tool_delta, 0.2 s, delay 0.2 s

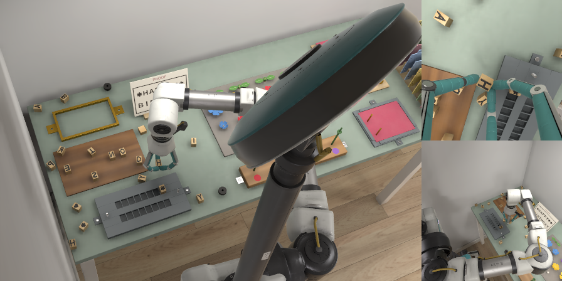R 12 1505 780, 0 100 2, 19 2 -98, 16, tips 0 -30 201, 6 3 199, -6 3 199. Base. Camera 1572, 10 86 50, 99 -11 0

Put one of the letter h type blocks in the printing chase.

R487573509500500476485t500506499i498496499m502496499 B500500500
